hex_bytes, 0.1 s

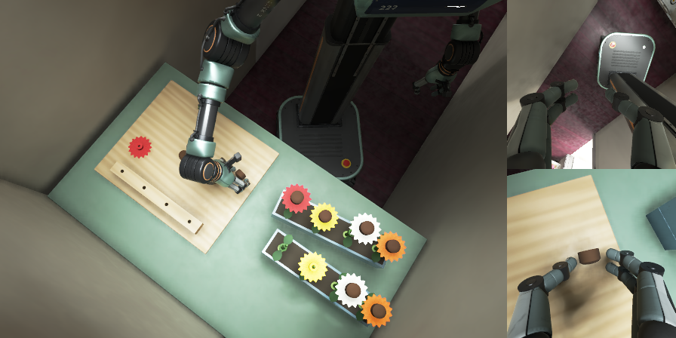R -43 1128 274, 41 90 14, 57 -14 -81, 42, tips 0 -30 145, 12 29 147, -12 29 147. L 605 1156 586, 3 100 0, -100 3 -3, 39, tips 0 29 145, 12 -28 147, -12 -28 147. Base. Camera 1168, 1 97 25, 100 -1 0

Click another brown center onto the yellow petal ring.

7F080082D800800800AA4800800800800800800800800800800800800800800800AF7800800800800800800800800800800800800
